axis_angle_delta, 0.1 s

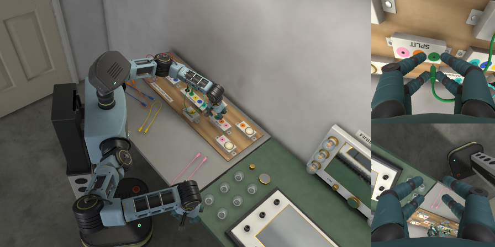R 310 -440 303, 5 13 -99, -92 40 0, 31, tips 19 -24 131, 19 24 131, -19 24 131, -19 -24 131. L 594 181 91, 21 19 -96, -66 75 0, 22, tips 19 19 131, 19 -19 131, -19 -11 130, -19 11 129. Base. Camera 137 -934 1500, 16 60 -79, 98 -17 7

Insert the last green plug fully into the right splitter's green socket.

right position: 0.0 0.0 0.0; gripper: 3.1; thumb: 0.0 0.0 0.0; index: 0.0 0.1 0.0; middle: 0.0 0.0 0.0; ring: 0.0 0.0 0.0
left position: -0.5 -0.4 -1.4; gripper: 2.2; thumb: 0.0 0.0 0.0; index: 0.0 0.0 0.0; middle: 0.0 1.7 -0.8; ring: 0.0 -1.7 -0.8
base: 0.0 0.0 0.0
